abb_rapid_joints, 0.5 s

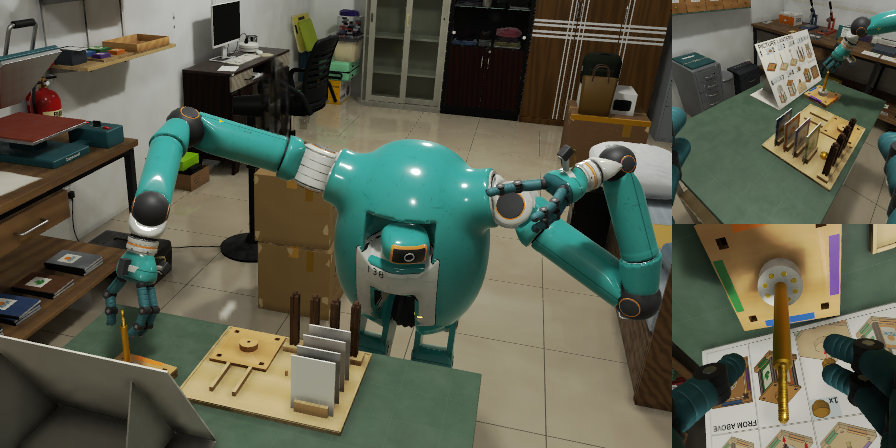R joints 122 92 -119 97 -87 52 131, 553 -456 151, 39 -8 -92, 22 98 0, 53, tips 0 -36 146, 12 35 147, -12 34 147. L joints 34 60 62 142 -61 89 -72, 279 247 415, 59 -76 -29, -78 -62 2, 126, tips 0 75 145, 12 -74 147, -12 -74 147. Torso joints 453. Base. Camera 1492 263 873, -88 -27 -40, -31 95 4
T_ROB_R: MoveAbsJ [121.9,92.1,-118.6,97.0,-87.2,52.0,131.3], vmax, fine, tool0;
T_ROB_R: g_MoveTo 53.1;
T_ROB_R: Set_thumb [0.0,-35.6,145.5];
T_ROB_R: Set_index [11.5,34.9,146.7];
T_ROB_R: Set_middle [-11.5,34.4,146.8];
T_ROB_L: MoveAbsJ [34.2,59.7,62.3,142.1,-60.6,89.4,-71.5], vmax, fine, tool0;
T_ROB_L: g_MoveTo 126.1;
T_ROB_L: Set_thumb [0.0,75.1,145.4];
T_ROB_L: Set_index [11.5,-74.1,146.5];
T_ROB_L: Set_middle [-11.5,-74.1,146.5];
Set_torso [453.2];
Set_base [0.0,0.0,0.0];

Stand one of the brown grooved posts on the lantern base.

T_ROB_R: MoveAbsJ [129.2,91.1,-110.9,94.9,-71.0,76.1,106.7], vmax, fine, tool0;
T_ROB_R: g_MoveTo 37.5;
T_ROB_R: Set_thumb [0.0,-26.5,144.9];
T_ROB_R: Set_index [11.5,27.0,146.3];
T_ROB_R: Set_middle [-11.5,25.8,146.5];
T_ROB_L: MoveAbsJ [34.2,59.6,62.3,142.1,-60.6,89.4,-71.6], vmax, fine, tool0;
Set_base [-0.2,-0.2,0.0];
